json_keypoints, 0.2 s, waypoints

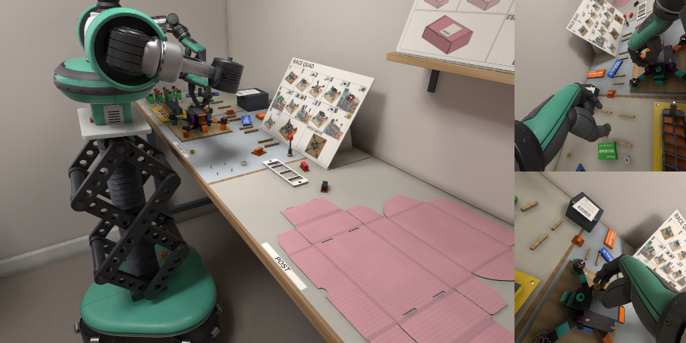R 323 151 93, 0 -1 -100, 100 -7 0, 8, tips 15 34 124, 24 58 125, 6 56 125, -10 43 56, -22 41 51. L 382 354 185, 0 0 -100, -63 77 0, 21, tips 15 -22 125, 15 -72 125, 6 -43 74, -10 -40 66, -22 -39 60. Base. Camera -97 -1147 494, 41 78 -47, 89 -46 -1
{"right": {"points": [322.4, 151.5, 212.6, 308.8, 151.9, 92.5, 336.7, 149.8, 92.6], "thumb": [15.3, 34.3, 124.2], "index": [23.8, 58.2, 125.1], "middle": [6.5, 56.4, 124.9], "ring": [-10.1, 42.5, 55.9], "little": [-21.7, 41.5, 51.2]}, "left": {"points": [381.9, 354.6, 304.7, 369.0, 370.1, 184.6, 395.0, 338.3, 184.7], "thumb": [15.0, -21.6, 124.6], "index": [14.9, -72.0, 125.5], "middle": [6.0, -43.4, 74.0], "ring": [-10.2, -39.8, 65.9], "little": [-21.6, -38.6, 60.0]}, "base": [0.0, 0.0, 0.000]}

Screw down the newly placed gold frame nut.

{"right": {"points": [322.5, 151.7, 214.1, 307.9, 152.1, 94.1, 337.6, 149.9, 94.2], "thumb": [15.2, 33.2, 124.2], "index": [23.8, 59.7, 125.1], "middle": [6.5, 58.0, 125.0], "ring": [-10.6, 42.1, 56.0], "little": [-21.3, 41.5, 51.3]}, "left": {"points": [381.9, 354.6, 304.6, 368.9, 370.2, 184.6, 395.2, 338.1, 184.7], "thumb": [14.9, -21.3, 124.6], "index": [14.8, -71.7, 125.4], "middle": [5.9, -43.7, 73.5], "ring": [-10.2, -39.8, 65.8], "little": [-21.4, -38.6, 60.0]}, "base": [0.0, 0.1, 0.000]}
